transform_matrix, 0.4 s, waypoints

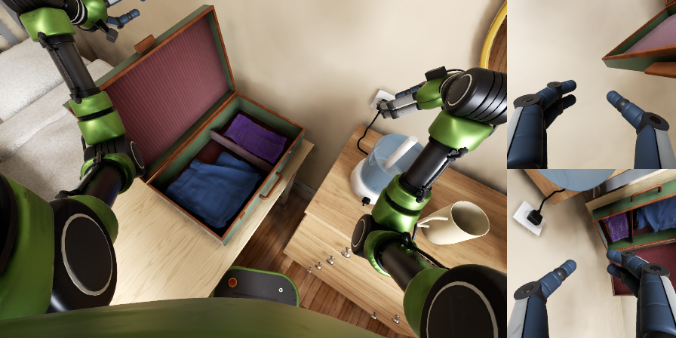R 572 -273 483, 46 37 -81, -70 71 -7, 42, tips 0 -30 145, 12 29 146, -12 29 146. L 718 407 583, 83 -50 -26, 6 53 -85, 42, tips 0 30 146, 12 -29 147, -12 -29 147. Base. Head 8 62. Camera 99 10 938, 46 7 -88, 14 -99 0
right matrix: -0.548 -0.699 0.459 0.572 -0.598 0.711 0.369 -0.273 -0.584 -0.072 -0.808 0.483; gripper: 0.042; thumb: 0.000 -0.030 0.145; index: 0.012 0.029 0.146; middle: -0.012 0.029 0.146
left matrix: -0.561 0.058 0.826 0.718 -0.684 0.529 -0.501 0.407 -0.466 -0.846 -0.257 0.583; gripper: 0.042; thumb: 0.000 0.030 0.146; index: 0.012 -0.029 0.147; middle: -0.012 -0.029 0.147
base: 0.000 0.000 0.000
head: 0.141 1.083

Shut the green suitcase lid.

right matrix: -0.548 -0.699 0.458 0.572 -0.598 0.711 0.370 -0.273 -0.585 -0.071 -0.808 0.483; gripper: 0.043; thumb: 0.000 -0.030 0.146; index: 0.012 0.029 0.147; middle: -0.012 0.029 0.147
left matrix: -0.750 0.232 0.619 0.692 -0.272 0.745 -0.610 0.441 -0.602 -0.626 -0.495 0.551; thumb: 0.000 0.030 0.145
